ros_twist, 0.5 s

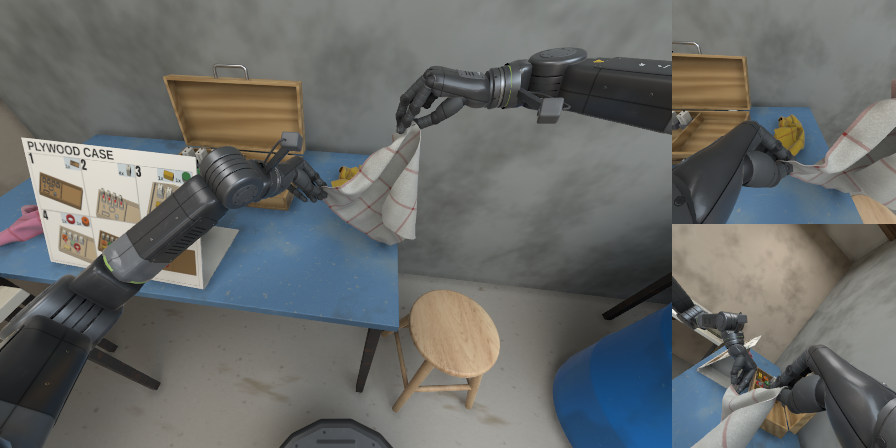R 574 -123 334, 11 63 -77, 13 76 64, 0, tips 15 42 124, 24 47 125, 6 48 126, -10 43 56, -22 42 51. L 565 29 186, 11 -64 -76, -99 -10 -6, 0, tips 15 -45 124, 25 -52 126, 3 -45 125, -12 -47 121, -28 -49 109. Base. Head 0 42. Camera 115 -1 560, 69 0 -73, 0 -100 0

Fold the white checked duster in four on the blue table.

right_twist: {linear: {x: -0.028, y: -0.030, z: -0.027}, angular: {x: 0.00, y: 0.00, z: 0.00}}
right_gripper: {position: 0.000}
right_thumb: {thumb_x: 0.000, thumb_y: 0.000, thumb_z: 0.000}
right_index: {index_x: 0.000, index_y: 0.000, index_z: 0.000}
right_middle: {middle_x: 0.000, middle_y: 0.000, middle_z: 0.000}
right_ring: {ring_x: 0.000, ring_y: 0.000, ring_z: 0.000}
right_little: {little_x: 0.000, little_y: 0.000, little_z: 0.000}
left_twist: {linear: {x: 0.004, y: 0.049, z: 0.070}, angular: {x: 0.45, y: -0.12, z: -0.17}}
left_gripper: {position: 0.000}
left_thumb: {thumb_x: 0.000, thumb_y: 0.000, thumb_z: 0.000}
left_index: {index_x: 0.000, index_y: 0.000, index_z: 0.000}
left_middle: {middle_x: 0.000, middle_y: 0.000, middle_z: 0.000}
left_ring: {ring_x: 0.000, ring_y: 0.000, ring_z: 0.000}
left_little: {little_x: 0.000, little_y: 0.000, little_z: 0.000}
cmd_vel: {linear: {x: 0.000, y: 0.000}, angular: {z: 0.000}}
head: {pan: 0.00, tilt: 0.00}
